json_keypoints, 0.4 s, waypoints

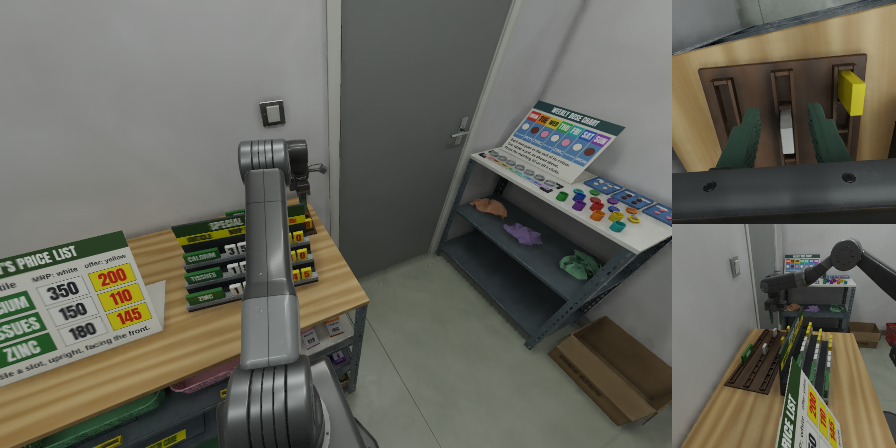R 741 -262 88, -1 0 -100, -99 12 1, 40. Base. Camera -89 -35 733, 68 -31 -66, -41 -91 0
{"arm": {"points": [742.2, -262.1, 208.4, 770.9, -265.7, 88.2, 711.6, -258.4, 88.7]}, "base": [0.0, 0.0, 0.000]}

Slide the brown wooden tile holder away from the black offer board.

{"arm": {"points": [740.1, -261.7, 141.6, 769.7, -265.3, 21.6, 710.5, -258.0, 21.6]}}
